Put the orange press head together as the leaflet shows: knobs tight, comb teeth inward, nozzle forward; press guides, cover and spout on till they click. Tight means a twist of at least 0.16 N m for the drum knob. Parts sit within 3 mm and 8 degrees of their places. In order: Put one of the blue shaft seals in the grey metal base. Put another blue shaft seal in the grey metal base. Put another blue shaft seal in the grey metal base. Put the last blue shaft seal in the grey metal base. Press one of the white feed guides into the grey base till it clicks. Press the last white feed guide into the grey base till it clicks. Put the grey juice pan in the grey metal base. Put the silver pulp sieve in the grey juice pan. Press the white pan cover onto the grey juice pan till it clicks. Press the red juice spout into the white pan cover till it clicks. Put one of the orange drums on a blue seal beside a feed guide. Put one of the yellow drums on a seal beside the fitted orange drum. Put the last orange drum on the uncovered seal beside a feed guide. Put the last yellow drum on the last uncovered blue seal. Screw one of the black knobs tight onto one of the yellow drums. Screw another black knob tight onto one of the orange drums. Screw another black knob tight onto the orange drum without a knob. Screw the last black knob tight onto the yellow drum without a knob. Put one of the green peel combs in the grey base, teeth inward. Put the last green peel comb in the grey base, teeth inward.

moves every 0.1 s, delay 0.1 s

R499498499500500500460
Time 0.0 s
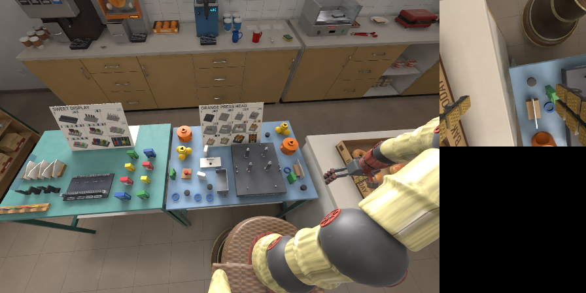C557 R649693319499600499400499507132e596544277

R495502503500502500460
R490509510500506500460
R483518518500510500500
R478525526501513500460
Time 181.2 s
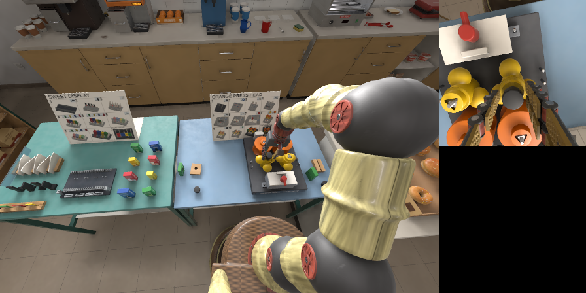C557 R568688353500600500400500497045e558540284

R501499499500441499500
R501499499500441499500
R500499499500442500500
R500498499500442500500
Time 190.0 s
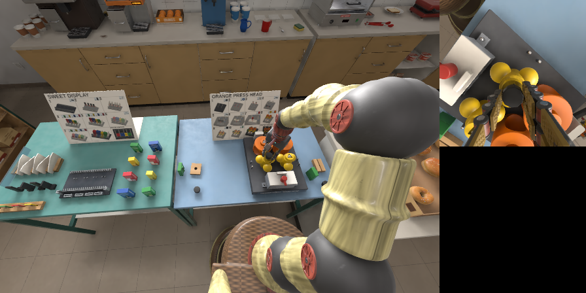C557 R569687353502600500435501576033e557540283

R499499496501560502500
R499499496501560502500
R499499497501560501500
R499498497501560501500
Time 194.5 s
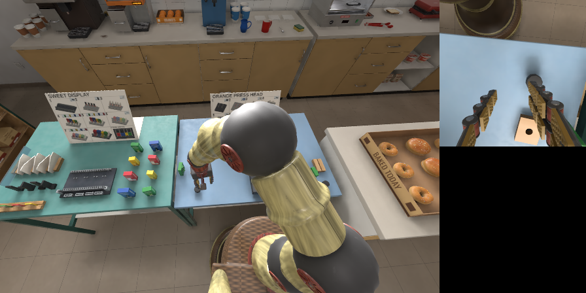C557 R483708324502600500404502471055e518548282

R476510490499473501500
R488505494500485502500
R497500498
R501498499500500501500
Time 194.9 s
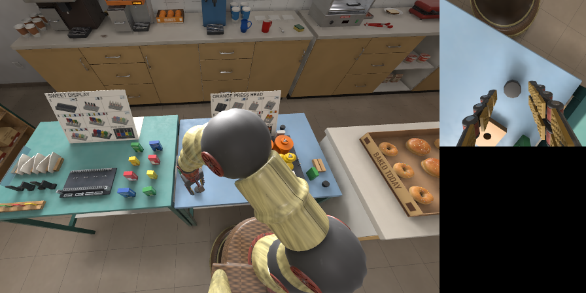C557 R475712321501600500419501441055e511552283

hold
hold
hold
hold
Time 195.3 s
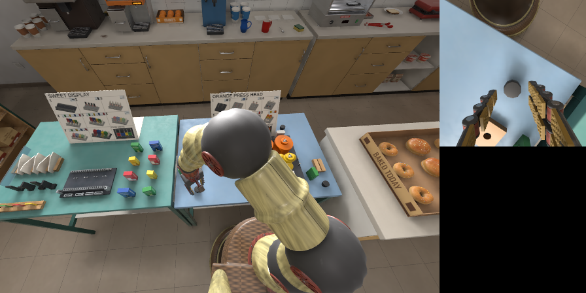C557 R474712321501600500419501441055e511552283

R501504500
R501511501500500501500
R501516500
R501517499
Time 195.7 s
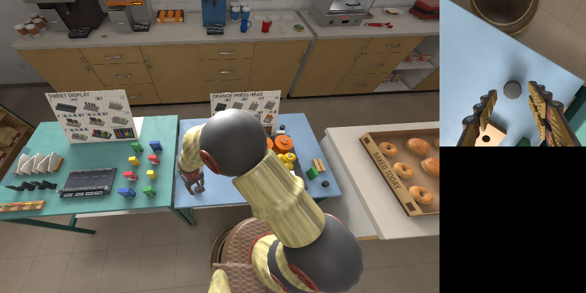C557 R474716322500600500419500441055e510554285

R501514499
R501510499
R501504499
R501500499
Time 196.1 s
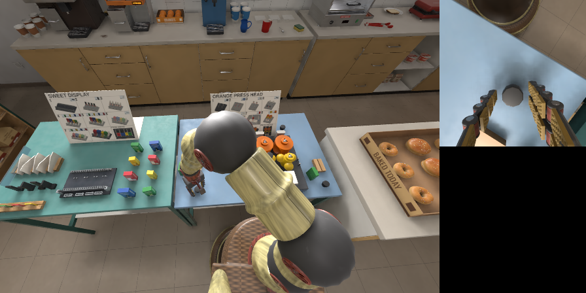C557 R474722321500600500419500441055e507558287

hold
R501498499500500500470
hold
hold
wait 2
